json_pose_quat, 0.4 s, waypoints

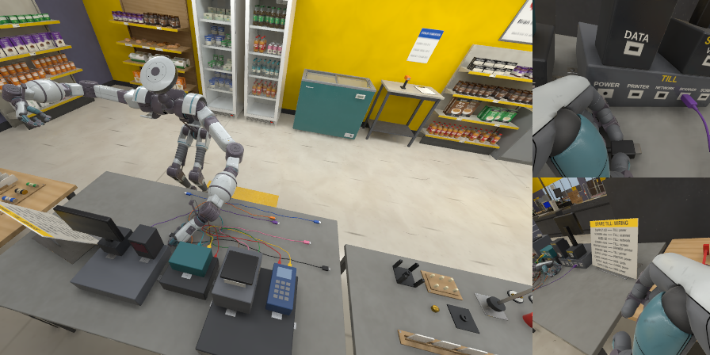R 563 -558 307, -21 73 -65, 96 27 0, 10, tips 24 36 133, 26 80 135, 9 54 92. L 938 402 1, -3 -71 -70, -100 2 1, 6, tips 24 -37 133, 27 -74 135, 9 -55 92. Base. Camera 1447 923 1013, -74 -8 -67, -19 98 9
{"right": {"position": [0.563, -0.558, 0.307], "rotation": [0.336, -0.548, -0.723, -0.252], "gripper": 0.010, "thumb": [0.024, 0.036, 0.133], "index": [0.026, 0.080, 0.135], "middle": [0.009, 0.054, 0.092]}, "left": {"position": [0.938, 0.402, 0.001], "rotation": [0.281, 0.645, -0.658, 0.267], "gripper": 0.006, "thumb": [0.024, -0.037, 0.133], "index": [0.027, -0.074, 0.135], "middle": [0.009, -0.055, 0.092]}, "base": [0.000, 0.000, 0.000]}

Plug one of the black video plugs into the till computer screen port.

{"right": {"position": [0.564, -0.557, 0.306], "rotation": [0.336, -0.551, -0.720, -0.254], "index": [0.026, 0.081, 0.135]}, "left": {"position": [0.936, 0.394, 0.024], "rotation": [0.281, 0.647, -0.656, 0.268], "gripper": 0.000, "thumb": [0.026, -0.055, 0.126], "index": [0.030, -0.058, 0.127], "middle": [0.009, -0.054, 0.085]}}
